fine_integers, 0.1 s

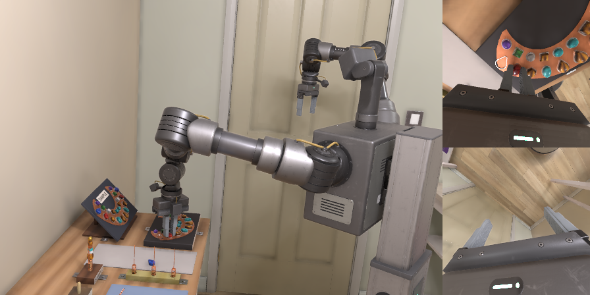R 478 -446 384, 0 0 -100, 0 100 0, 110. L 534 314 37, 0 0 -100, -29 -96 0, 14. Base. Camera -429 1326 670, 59 -77 -23, -78 -62 7
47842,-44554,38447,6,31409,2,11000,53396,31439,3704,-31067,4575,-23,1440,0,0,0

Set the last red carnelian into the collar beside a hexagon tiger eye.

47901,-44537,38426,5,31415,-1,11000,53410,31436,3589,-31068,4575,-19,2440,-2,0,-4
